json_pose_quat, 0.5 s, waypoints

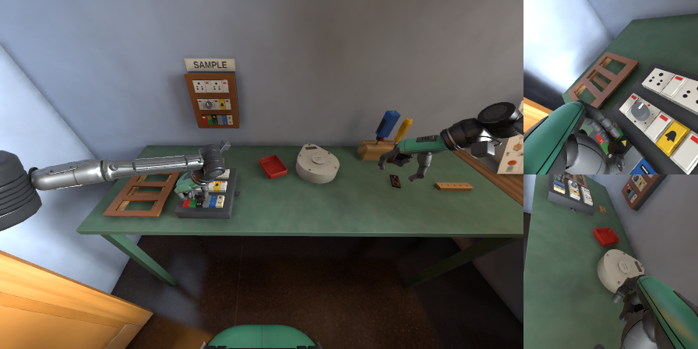R 524 -416 167, -3 -1 -100, 64 77 -3, 43, tips 15 7 119, 15 86 119, 6 44 74, -10 40 66, -22 39 59. L 508 214 72, 1 -1 -100, -29 -96 0, 23, tips 15 -28 125, 24 -66 126, 6 -66 125, -10 -40 66, -21 -39 60. Base. Head 0 38. Camera 133 -1 538, 72 0 -70, 0 -100 0
{"right": {"position": [0.524, -0.416, 0.167], "rotation": [0.010, -0.338, -0.941, 0.010], "gripper": 0.043, "thumb": [0.015, 0.007, 0.119], "index": [0.015, 0.086, 0.119], "middle": [0.006, 0.044, 0.074], "ring": [-0.010, 0.040, 0.066], "little": [-0.022, 0.039, 0.059]}, "left": {"position": [0.508, 0.214, 0.072], "rotation": [0.003, 0.989, -0.146, 0.008], "gripper": 0.023, "thumb": [0.015, -0.028, 0.125], "index": [0.024, -0.066, 0.126], "middle": [0.006, -0.066, 0.125], "ring": [-0.010, -0.040, 0.066], "little": [-0.021, -0.039, 0.060]}, "base": [0.000, 0.000, 0.000], "head": [0.001, 0.662]}

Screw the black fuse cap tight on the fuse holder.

{"right": {"position": [0.524, -0.416, 0.168], "gripper": 0.042}, "left": {"position": [0.507, 0.214, 0.071], "rotation": [0.003, 0.996, -0.090, 0.001], "gripper": 0.021, "thumb": [0.015, -0.030, 0.124], "index": [0.024, -0.063, 0.126], "middle": [0.006, -0.063, 0.125], "ring": [-0.010, -0.041, 0.066], "little": [-0.021, -0.040, 0.060]}}
